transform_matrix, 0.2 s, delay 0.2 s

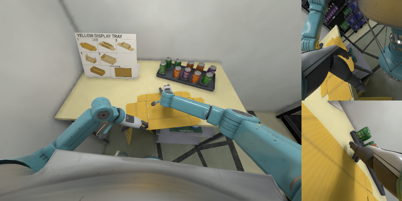R 558 -71 841, 22 -25 -94, 98 6 21, 0, tips 64 96 80, 23 80 105, 5 84 111. L 278 110 900, -1 9 -100, -17 98 9, 96, tips 15 12 123, 21 -106 124, 4 -106 125. Base. Camera 118 7 1418, 56 6 -83, 10 -99 0
right matrix: -0.009 0.976 0.217 0.558 0.967 0.064 -0.247 -0.071 -0.255 0.207 -0.944 0.841; gripper: 0.000; thumb: 0.064 0.096 0.080; index: 0.023 0.080 0.105; middle: 0.005 0.084 0.111
left matrix: -0.985 -0.174 -0.012 0.278 -0.175 0.981 0.086 0.110 -0.003 0.087 -0.996 0.900; gripper: 0.096; thumb: 0.015 0.012 0.123; index: 0.021 -0.106 0.124; middle: 0.004 -0.106 0.125
base: 0.000 0.000 0.000

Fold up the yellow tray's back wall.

right matrix: 0.022 0.980 0.198 0.550 0.966 0.030 -0.257 -0.072 -0.258 0.197 -0.946 0.838; thumb: 0.065 0.096 0.079; middle: 0.004 0.083 0.112
left matrix: -0.985 -0.174 -0.012 0.278 -0.175 0.981 0.087 0.110 -0.003 0.087 -0.996 0.900
